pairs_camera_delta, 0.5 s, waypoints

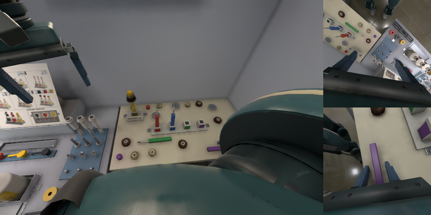R 317 209 621, -53 61 59, -8 -73 68, 44. L -242 -46 278, 0 68 73, -85 38 -35, 110. Base. Head -31 47. Camera 621, 0 -68 -73

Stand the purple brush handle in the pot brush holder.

R: position x=-1 y=+4 z=+4 rotation rx=+0.1 ry=+0.1 rz=-0.1 grip=-40 | L: position x=+0 y=+0 z=+0 | base forward=+0 left=+0 turn_left=+0.0
